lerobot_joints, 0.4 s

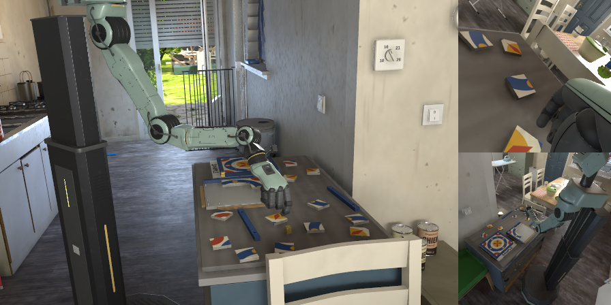R joints 74 25 71 -21 -65 37, 208 -649 52, 0 1 -100, -30 -95 -1, 37, tips 20 18 137, 20 95 139, 8 52 90, -14 49 79. Torso joints 787. Base. Camera -811 -1398 617, 70 65 -27, 67 -74 -5
{"j1.pos": 74.4, "j2.pos": 24.7, "j3.pos": 70.6, "j4.pos": -21.3, "j5.pos": -65.0, "j6.pos": 37.0, "grip.pos": 32, "thumb_x.pos": 20.1, "thumb_y.pos": 17.8, "thumb_z.pos": 137.4, "index_x.pos": 20.0, "index_y.pos": 95.0, "index_z.pos": 138.9, "middle_x.pos": 7.9, "middle_y.pos": 52.3, "middle_z.pos": 89.6, "ring_x.pos": -13.7, "ring_y.pos": 48.7, "ring_z.pos": 79.4, "t1.pos": 787.0, "forward.pos": 0.0, "left.pos": 0.0, "turn_left.pos": 0.0}

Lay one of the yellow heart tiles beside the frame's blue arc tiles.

{"j1.pos": 74.3, "j2.pos": 24.6, "j3.pos": 68.9, "j4.pos": -22.1, "j5.pos": -63.0, "j6.pos": 38.4, "grip.pos": 32, "thumb_x.pos": 19.5, "thumb_y.pos": 18.5, "thumb_z.pos": 137.1, "index_x.pos": 20.0, "index_y.pos": 94.3, "index_z.pos": 138.3, "middle_x.pos": 7.9, "middle_y.pos": 52.3, "middle_z.pos": 89.1, "ring_x.pos": -13.7, "ring_y.pos": 48.7, "ring_z.pos": 79.0, "t1.pos": 786.9, "forward.pos": -0.1, "left.pos": 0.0, "turn_left.pos": 0.0}
